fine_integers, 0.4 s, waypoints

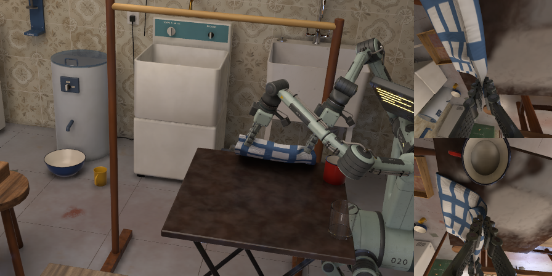R 466 188 901, 36 6 -93, 0 100 6, 4. L 674 192 902, 31 -25 -92, 0 97 -26, 4. Camera 584 1843 1664, 13 -90 -42, -98 -17 6
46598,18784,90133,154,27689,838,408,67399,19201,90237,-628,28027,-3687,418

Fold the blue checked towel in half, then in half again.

46607,24020,89458,271,27761,1777,549,67426,24594,89615,-318,28459,-2305,579
